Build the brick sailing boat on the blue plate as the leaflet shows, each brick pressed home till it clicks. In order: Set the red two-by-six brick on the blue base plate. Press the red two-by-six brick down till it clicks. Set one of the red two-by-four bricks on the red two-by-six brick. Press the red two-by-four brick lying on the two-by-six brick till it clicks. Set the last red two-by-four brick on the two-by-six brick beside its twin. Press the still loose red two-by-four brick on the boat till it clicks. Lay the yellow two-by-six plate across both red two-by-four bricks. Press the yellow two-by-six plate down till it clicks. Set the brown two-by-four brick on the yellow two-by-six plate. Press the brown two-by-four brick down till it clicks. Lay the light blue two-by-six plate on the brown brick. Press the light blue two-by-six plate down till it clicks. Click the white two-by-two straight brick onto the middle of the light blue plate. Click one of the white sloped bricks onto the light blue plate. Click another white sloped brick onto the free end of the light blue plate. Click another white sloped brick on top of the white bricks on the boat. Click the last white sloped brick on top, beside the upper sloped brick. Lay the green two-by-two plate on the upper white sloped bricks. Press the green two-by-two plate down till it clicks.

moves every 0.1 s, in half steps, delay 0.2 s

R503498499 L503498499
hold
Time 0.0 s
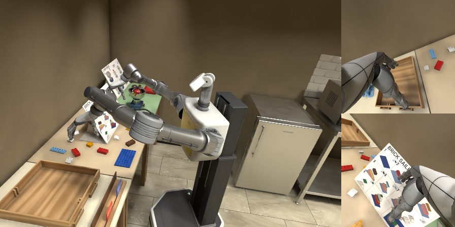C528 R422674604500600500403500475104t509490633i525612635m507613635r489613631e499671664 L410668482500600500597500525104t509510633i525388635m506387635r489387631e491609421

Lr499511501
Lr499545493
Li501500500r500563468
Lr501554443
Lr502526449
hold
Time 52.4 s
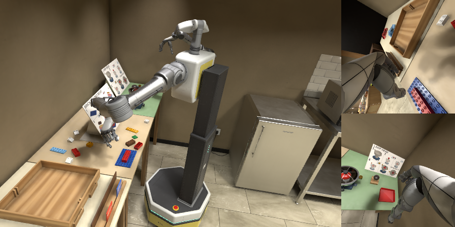C528 R503618753500600500413500549104t509490633i525612635m507613635r489613631e601615744 L438701516547587490523499597032t513483634i516416635m506453580r489457572e454622475

L519488516499462488500e477480515
L521486520501462489500e480478512
L524486523501462489500e485478508
L528486525504462488500e488478505
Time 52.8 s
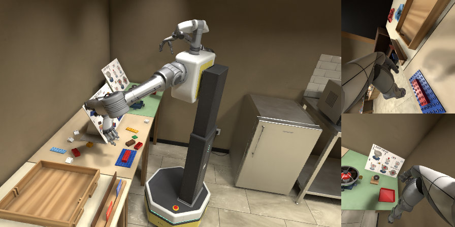C528 R504618753500600500413500549104t509490633i525612635m507613635r489613631e601615744 L441699520555584503496499600032t513483634i516416635m506453580r489457572e450618478

L531482527504462488500e493474501
L537482530504462488500e496476498
L538482531505462489500e503482495
L540484532505462489500
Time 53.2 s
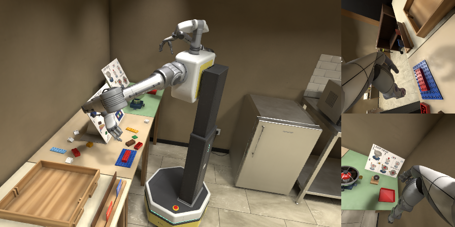C528 R504618753500600500413500549104t509490633i525612635m507613635r489613631e601615744 L448695526558579519469500595032t513483634i516416635m506453580r489457572e448613478

L540486532507462490500
L540490532507462490500
L539492529507462490500
L539496529509462491500
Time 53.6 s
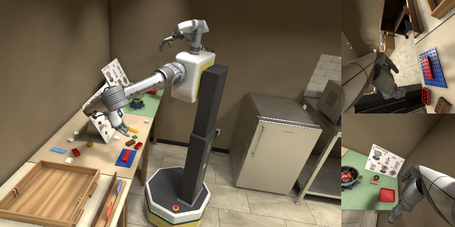C528 R504618753500600500413500549104t509490633i525612635m507613635r489613631e601615744 L455692533555575537445500583032t513483634i516416635m506453580r489457572e451610476

L539502529511460492500
L538510526511460492500
L537520523510462494500
L534536522510462494500
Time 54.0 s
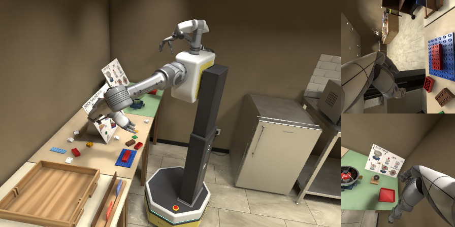C528 R504618753500600500413500549104t509490633i525612635m507613635r489613631e601615744 L462693540546570555424500565032t513483634i516416635m506453580r489457572e456609472

L529564517510464494500e533546483
L523590512512468495500
L518606509510476498500
L512608506507486499500
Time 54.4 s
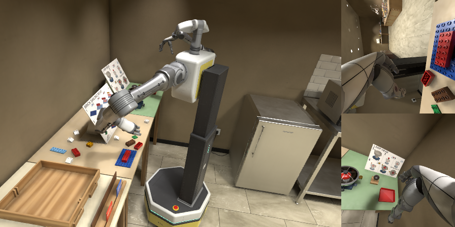C528 R504618753500600500413500549104t509490633i525612635m507613635r489613631e601615744 L467705544534564569410501544032t513483634i516416635m506453580r489457572e462617469

L509600505
L506586501500502500500
L504568502499506502500
L502548501
